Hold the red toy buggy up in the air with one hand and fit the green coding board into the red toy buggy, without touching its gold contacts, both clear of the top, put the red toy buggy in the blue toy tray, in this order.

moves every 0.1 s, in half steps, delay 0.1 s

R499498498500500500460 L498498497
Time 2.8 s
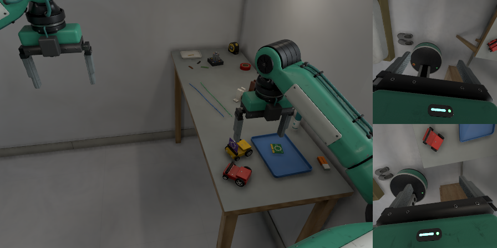C539 R553618382500600500599500517110e598602311 L435583389500600500598500518110e363563342

R503504505500496500460
R511514516500488500464
R525530536500474500500
R541546559502462499500
R553560572502454499500
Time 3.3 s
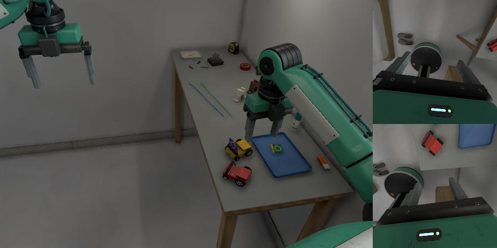C539 R559625391500600499594500534066e597604313 L435583389500600500598500518110e363563342

R557564577502450499500
R558566579502446499500
R558566579502446499500
R559566581502446499500
R557564582502448499500
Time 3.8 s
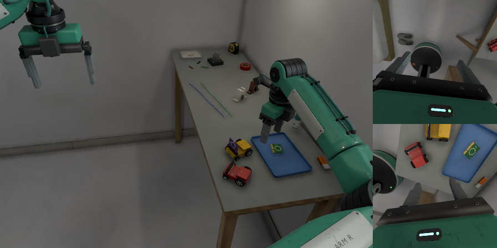C539 R576644412500600499567501575066e591609324 L435583389500600500598500518110e363563342

R557568582502448499500
R555570579503446498500
R553576572503446498500
R549582566503448498500
R538582554503456498500
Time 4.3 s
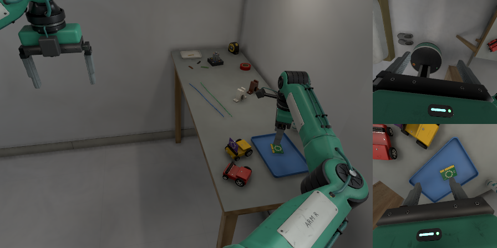C539 R591665433500600499523501597066e577614341 L435583389500600500598500518110e363563342

R526578540503466498500
R515560521503478498500
R507538507
R502516499502498499500
hold
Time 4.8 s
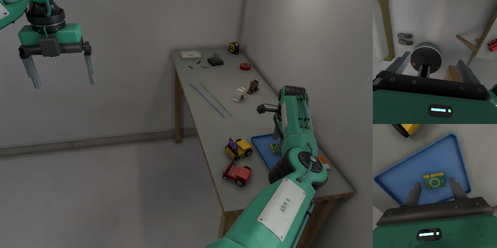C539 R596679439500600500505500600066e567618350 L435583389500600500598500518110e363563342

hold
hold
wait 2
R497496495
R495494493
hold
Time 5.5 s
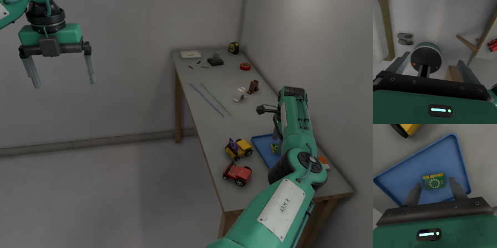C539 R595679439500600500506500600066e567618350 L435583389500600500598500518110e363563342

R497494495
hold
hold
R499502496
R501508494
R501512494
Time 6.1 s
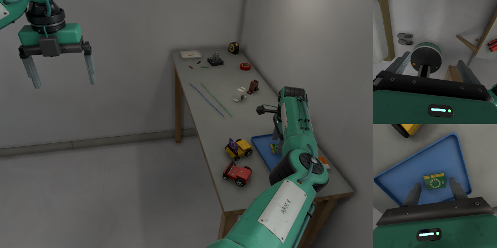C539 R596680439500600500505500600066e568618349 L435583389500600500598500518110e363563342

R499514496
R498512497
R498508497
R499502496
hold
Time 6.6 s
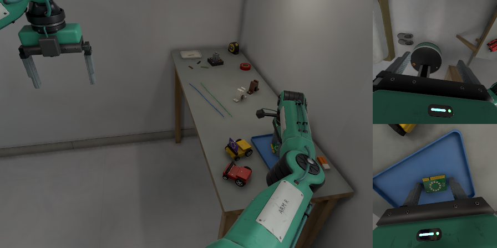C539 R596683439500600500505500600066e566619350 L435583389500600500598500518110e363563342

hold
hold
R498496497500500500460
R498496497500500500460
R497496495500500500460
R498496494500500500490
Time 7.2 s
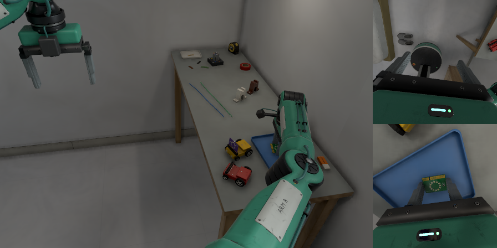C539 R596683439500600500505500600051e566619350 L435583389500600500598500518110e363563342

R499496496500500500490
R498496497500500500490
hold
hold
R497496495
hold
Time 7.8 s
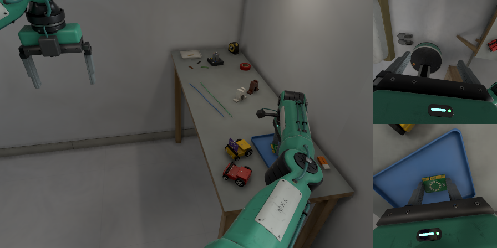C539 R596683439500600500505500600051e566619351 L435583389500600500598500518110e363563342

hold
R497484495 L508506497499490496460e503494498
R495468493500502500500e504484499 L518514497500478493460e501486494
R488446489500512503500 L533524499498460487460e501480492
R476426483499524508500 L548536498496446481460e503494498
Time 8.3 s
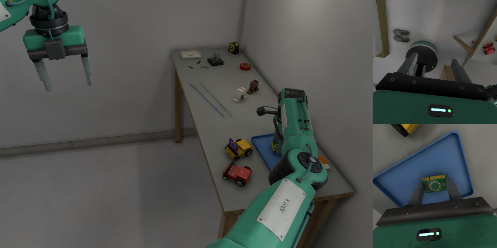C539 R595677438499600500509500600051e569617348 L439586389506600499594495534061e362560341

R457422474498540514500 L554542501495438479464
R439426465494552516500 L558544503494432477500
R420440456491558519500 L560544502490432475500
R410456448488560521500e534506461 L559544500487434475500
R403466446486562522500e532504463 L559544500483434475500e508544519
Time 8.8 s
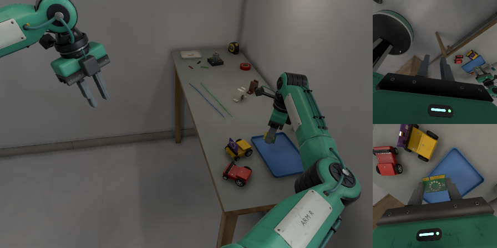C539 R578661429485599498553510584051e581615337 L455598391526596501554484583025e363566343

R400470445483560521500 L559542500480436475500
R400472445482558520500 L559542500480436475500
R400472445479558519500 L559542500477436474500
R400472445478558521500 L559542500473438475500
R400472445475558520500 L557542501470440475500
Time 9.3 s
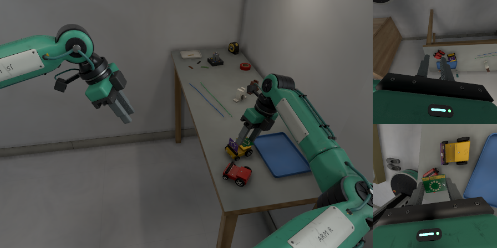C539 R551653415466594497586532541051e588616327 L472610391546589503495500600025e365576347

R400472445472558520500e514498478 L559542500467442474500
R399470446472556520500e512496482 L557540501464442474500
R403470449472552520500e510494486 L557540501464444474500
R412474452473548517500e508498487 L557540501463446475500
R433480464478536513500 L557540501459448473500
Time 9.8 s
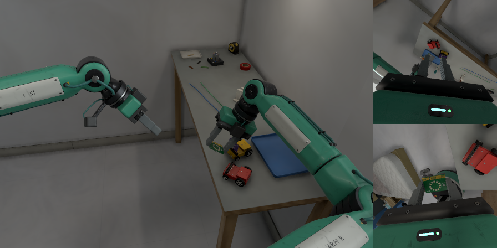C539 R526647401450586495586549485051e592615321 L489622393565576504450538577025e369586349

R457486477485524510500 L557542501456450472500
R475492488 L557542501452452473500
L556540503452456473500
L553538502453458475500
L549534500454462476500
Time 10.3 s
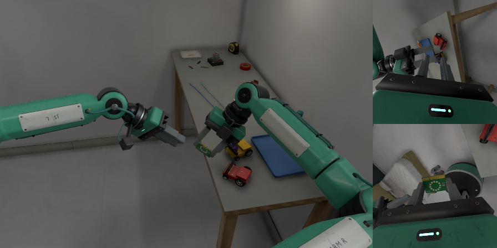C539 R520645398445584495581552473051e593615320 L504634394580560505441576525025e376598351

L537524501466472483500
L523516501479482488500
L509506499490492492500
hold
hold
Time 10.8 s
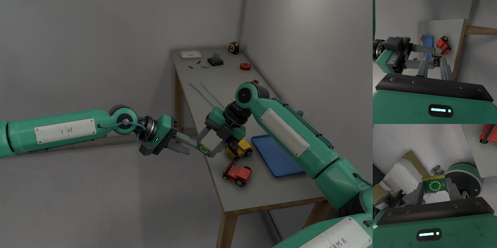C539 R520645398445584495581552473051e592615320 L510638394585553506447585501025e379604351

hold
hold
hold
R499498498 L499496496
R500498500 L498494494
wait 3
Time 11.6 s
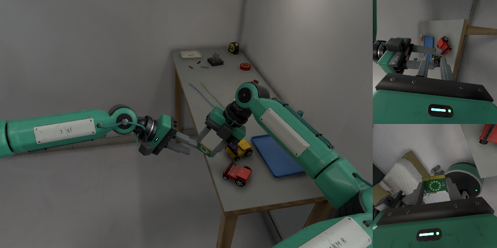C539 R520645399445584495581552473051e592615320 L510638394585553507447585502025e379603351

L503502500500498500500
L508506504
L516512506500496500500
L523516506
L527516503
L526514502
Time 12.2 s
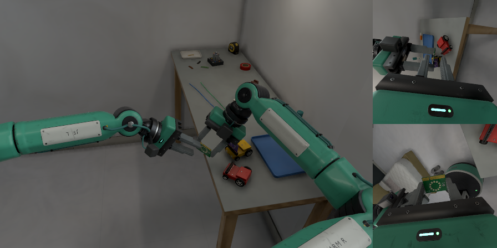C539 R520645399445584495581552473051e592615320 L515641396584553508447585500025e385605351

L517508500
L510506498
hold
hold
hold
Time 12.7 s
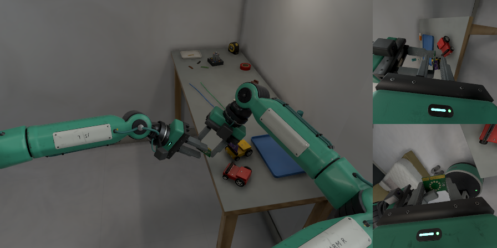C539 R520645399445584495581552473051e592615320 L518644396584553508447585500025e388607351

L498496497500500500474
hold
hold
hold
hold
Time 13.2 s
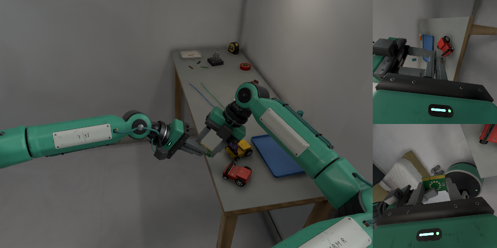C539 R520645399445584495581552473051e592615321 L518643396584553508447585501004e388607351

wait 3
R499496498500502500515
L499498498
hold
R498498497
R500494497
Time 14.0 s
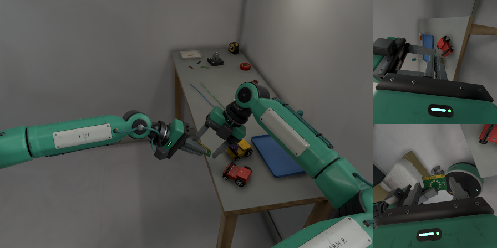C539 R520645399445584496581552472066e592615320 L518644396584553508447585500004e388607351

R506488498
R516482498504496499500 L492494496
R529478499509490499500 L482488495
R543488499518480497504 L469480495499498498500
R556506500531470495500 L455470495496496498500
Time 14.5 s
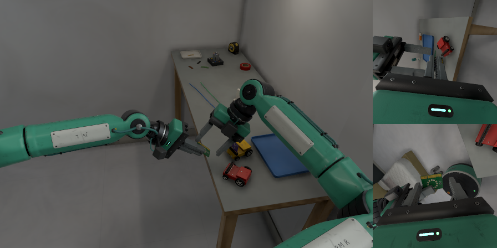C539 R525642399446584497583552480066e594613318 L516642396584553508447585500004e385605351

R562522498539462492500 L454468493488492496500
R567530497543456492500 L465472495475486493500
R568532499544454489500 L479480498464480491500
R569534501542454487500 L489488498456474489500
R566536500542454487500 L494490499452472487500
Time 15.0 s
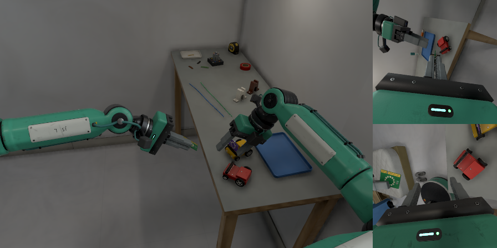C539 R543649399452587509584544531070e600609306 L507636396586550509453585475004e375601351

R557540501541454486500 L494490499452472487500
R543546506542452483500 L494490499450474488500
R527556510541452481500 L493490500449474487500
R512562514533460481500 L493490500449474487500
R499560513526470484500 L494490499450476488500
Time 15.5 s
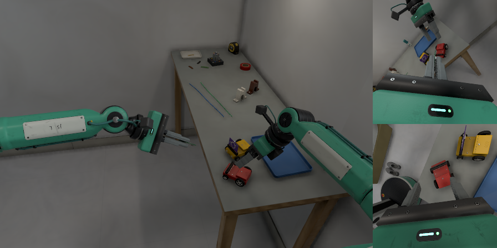C539 R555663401458588522564512576070e602606300 L506634396590543509476565428004e373599351

R492548510518480490500 L494490499449476487500
R490530507509490496500 L494490499449478487500
R492514503 L494490499452478487500
L494490499452480487500
L493490497459484490500
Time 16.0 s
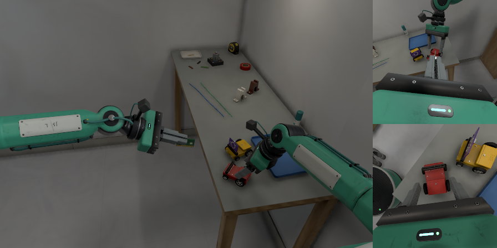C539 R554673404460588526554499584070e601609301 L505632397592537510500526403004e371598351

L494494499473488492500
L496496498485492496500
hold
hold
hold
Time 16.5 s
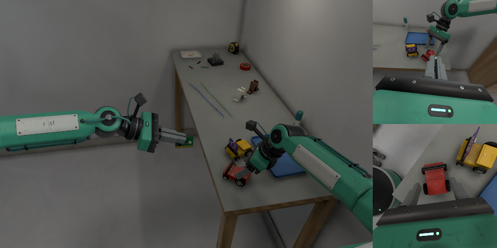C539 R554673404460588526554499584070e601609301 L504631397593535511509506401004e370598351

R496502501500500500491
R492506503499500498500
R487516506
R485522510499502498500
R484526509 L499496498499500498500
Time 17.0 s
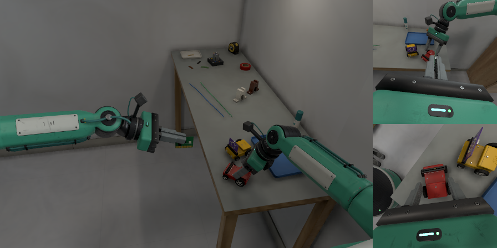C539 R552676406461589525554500584061e600612304 L504631397593535511509507401004e370598351

R485526506
R488518504e493512515 L498498497500500500500
R494508502e495506511
R499502498e497502507
R500502497
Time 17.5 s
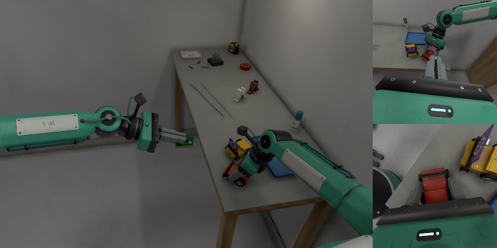C539 R550681407461589525554500584061e599614306 L504631397593534510509506401004e370598351

hold
hold
R500498497
hold
hold
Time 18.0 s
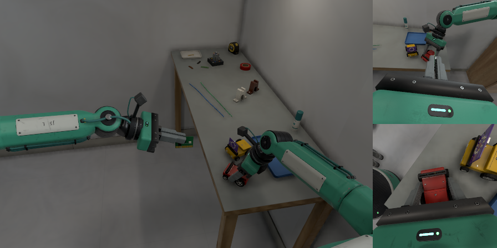C539 R550681407461589525554500584061e599614306 L504631397593534510509506401004e370598351

hold
R499498498500500500460
R499498498500500500460
R499498498500500500460
R499498498500500500490
R499498498500500500490
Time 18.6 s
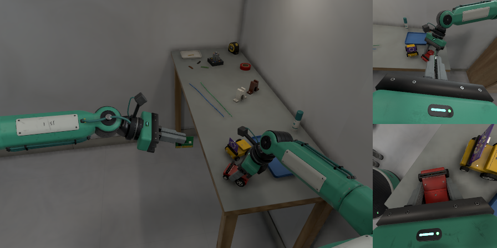C539 R550681407461589525554500584052e599614306 L504631397593534510509506401004e370598351

R499498498500500500490
hold
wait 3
R499488498
R499476498
R494450499500508500500
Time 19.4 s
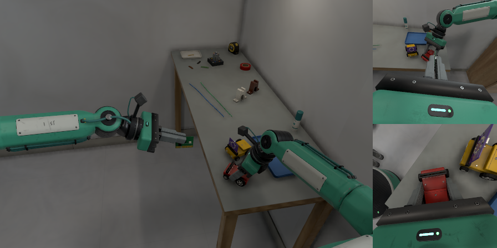C539 R550680407461589525554500584052e599613306 L505631397593534510509506401004e370598351

R490430500499518498500 L499496498
R475422506499530498500 L501498509500496500500
R458424513499542498500 L504502527500490500500
R435440519500550500500 L510506552502480499500
R418456523501552502500 L513508571500472497500
